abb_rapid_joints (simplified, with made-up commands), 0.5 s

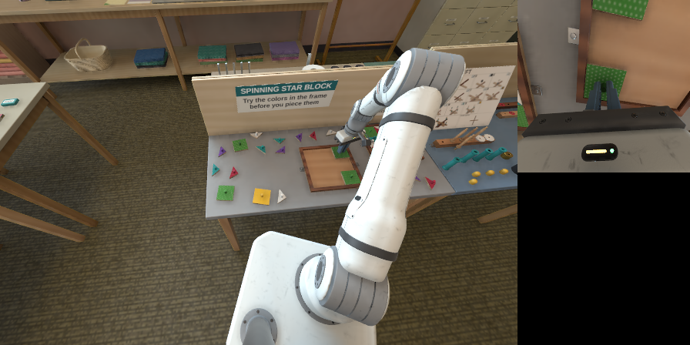R joints 6 49 93 0 38 -42, 640 -56 29, -1 0 -100, -59 81 1, 9. Torso joints 539. Base. Camera -10 168 736, 52 14 -84, 25 -97 0
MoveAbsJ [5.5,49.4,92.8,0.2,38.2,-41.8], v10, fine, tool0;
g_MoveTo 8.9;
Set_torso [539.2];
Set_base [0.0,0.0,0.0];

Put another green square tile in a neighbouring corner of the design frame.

MoveAbsJ [5.6,49.4,92.8,0.2,38.2,-41.8], v10, fine, tool0;
g_MoveTo 21.9;
